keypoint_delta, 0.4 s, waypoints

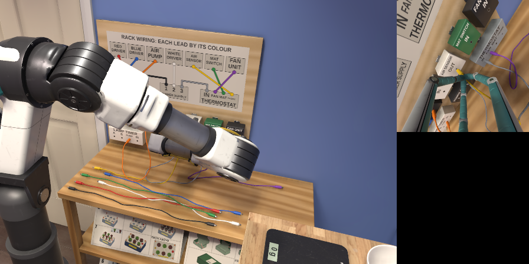R -18 679 1166, 25 57 78, -18 82 -55, 0, tips 0 1 198, 5 5 201, -5 5 201. Base. Camera 1629, 2 50 87, 100 -4 0

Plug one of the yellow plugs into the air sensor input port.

R503498507510450532488549466t500530486i461475475m540475475 B500500500
